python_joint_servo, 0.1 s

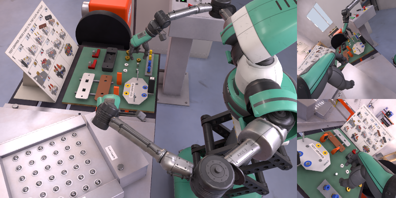R joints 73 86 -63 121 72 -57 27, 494 -310 112, 0 0 -100, 98 21 0, 29, tips 15 14 124, 16 73 126, 6 43 74, -10 40 66, -21 39 60. L joints 100 48 -84 81 130 -68 -60, 560 117 178, 1 -21 -98, -4 98 -21, 61, tips 15 -10 125, 24 -86 126, 6 -87 125, -10 -40 65, -21 -39 59. Torso joints 200. Base. Camera 480 752 951, -4 -68 -73, -100 -2 7
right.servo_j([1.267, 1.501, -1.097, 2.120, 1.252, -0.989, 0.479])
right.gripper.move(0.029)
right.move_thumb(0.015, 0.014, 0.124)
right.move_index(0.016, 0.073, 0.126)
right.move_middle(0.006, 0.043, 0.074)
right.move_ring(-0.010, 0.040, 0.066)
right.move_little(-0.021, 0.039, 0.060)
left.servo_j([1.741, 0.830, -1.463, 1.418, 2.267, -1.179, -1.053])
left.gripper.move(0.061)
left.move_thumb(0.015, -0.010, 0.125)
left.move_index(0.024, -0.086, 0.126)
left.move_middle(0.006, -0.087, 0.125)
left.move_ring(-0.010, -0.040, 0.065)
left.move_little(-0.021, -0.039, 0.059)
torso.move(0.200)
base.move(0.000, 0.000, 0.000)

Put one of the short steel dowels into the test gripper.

right.servo_j([1.246, 1.500, -1.110, 2.119, 1.228, -0.962, 0.488])
right.gripper.move(0.018)
right.move_thumb(0.015, 0.023, 0.124)
right.move_index(0.016, 0.068, 0.126)
right.move_ring(-0.010, 0.041, 0.066)
left.gripper.move(0.067)
left.move_thumb(0.015, -0.006, 0.125)
left.move_index(0.024, -0.087, 0.126)
left.move_middle(0.006, -0.088, 0.125)
